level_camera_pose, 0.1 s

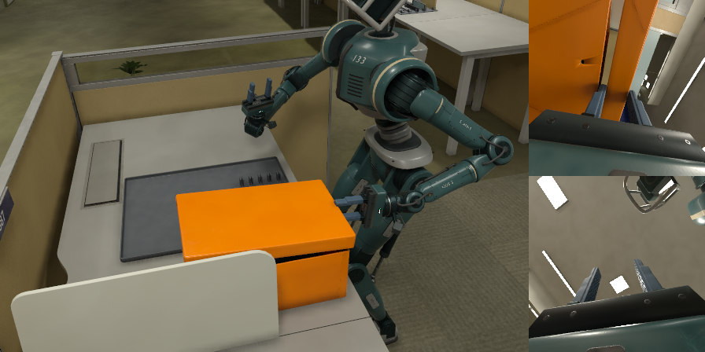R -38 626 1607, 17 -95 -25, 84 0 54, 60. L 164 757 1022, -97 -8 -24, 7 -100 3, 37. Base. Camera 949, -2 53 85, 100 4 0
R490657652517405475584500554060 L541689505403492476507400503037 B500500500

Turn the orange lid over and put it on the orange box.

L541692505403492476508400503000
